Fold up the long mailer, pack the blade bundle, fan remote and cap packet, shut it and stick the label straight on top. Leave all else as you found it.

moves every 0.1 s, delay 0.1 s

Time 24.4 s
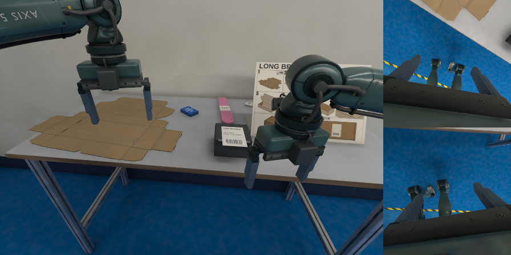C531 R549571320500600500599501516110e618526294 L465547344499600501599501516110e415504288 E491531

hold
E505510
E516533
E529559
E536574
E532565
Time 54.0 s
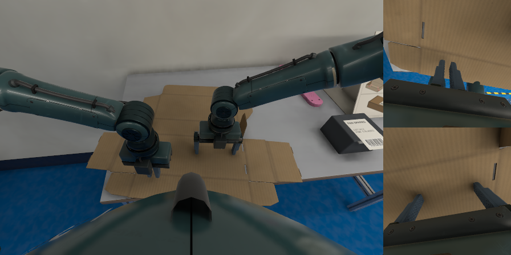C549 R525624333501600501600499498110e584527315 L478614308498600501599502484021e409533309 E500550

R501512494499496501500 L511496490505534504540
L512496489505536505540e525488511
R501512493498496501500 L512497490505536505533
R501512493498495501500 L512498490505536505500
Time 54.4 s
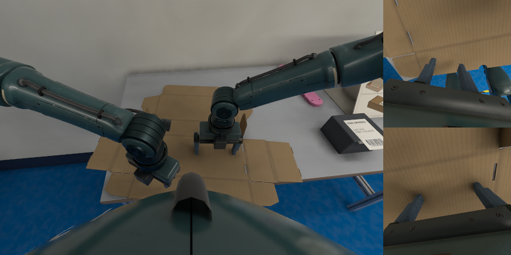C549 R525624333501600502600499500110e584527315 L483613303494599511580511441057e418530313 E500550

R501512493 L511498490505537505500
R501512494499496501500 L512497490505537505500
R501512494499497501500 L513498490505536505500e524489506
R501512493499496501500 L513498490505536505500e527489504
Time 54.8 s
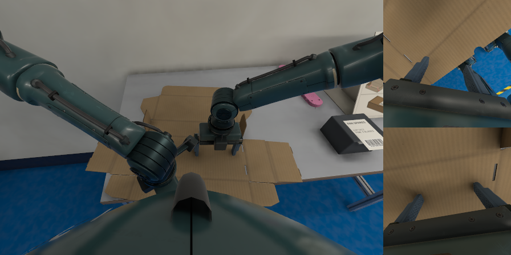C549 R524624332501600502600499503110e584527315 L488612299495598521538521410076e428526316 E500550

R501512493498496501500 L512498491505533504500e522489503
L508498494503521502500
L503500498501508501500
hold
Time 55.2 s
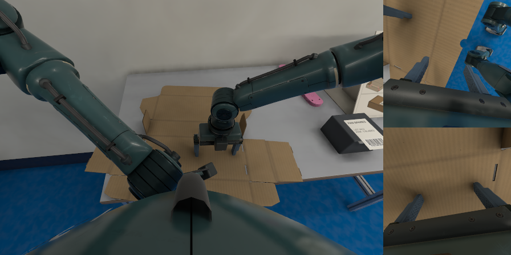C549 R524623332501600501600499505110e584527315 L492610296500596527501527404076e435523317 E500550

hold
R501513495 L501511503501501500500
R501514495498498500500 L502522505503502500500
R501515495498498499500 L503527506503503500500
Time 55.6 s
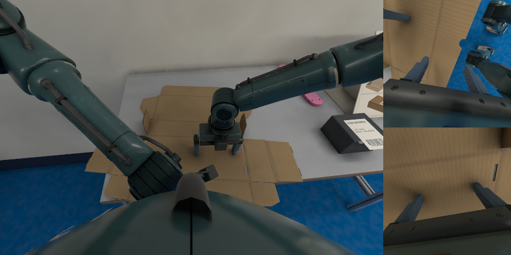C549 R524623332501600501600499505110e584527315 L492613296500596529499529404076e436526317 E500550

L503526506503502500500
R501516494499498498500 L502522509504502500500
L502517511506502500500
R501517494498498498500 L501509514507501499500
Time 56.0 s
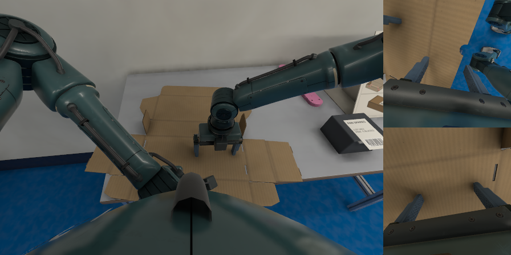C549 R524624332501600502600499505110e584527315 L493623299501594534496534406076e440533318 E500550

L501501515507500499500
L500495511505500500500
L500491506
L500488505e498485500
